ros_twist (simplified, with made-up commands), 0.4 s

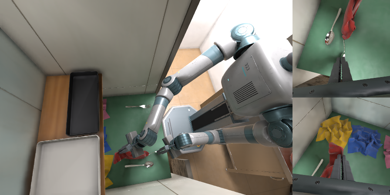R 731 202 923, 54 13 -83, 24 -97 0, 4. L 482 235 824, 39 14 -91, 34 -94 0, 5. Base. Camera 697 257 1850, -16 -38 -91, -98 13 12

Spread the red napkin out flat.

right_twist: {linear: {x: 0.001, y: -0.002, z: 0.002}, angular: {x: 0.00, y: 0.00, z: 0.00}}
right_gripper: {position: 0.006}
left_twist: {linear: {x: 0.000, y: 0.000, z: 0.000}, angular: {x: 0.00, y: 0.00, z: 0.00}}
left_gripper: {position: 0.001}
cmd_vel: {linear: {x: 0.000, y: 0.000}, angular: {z: 0.000}}
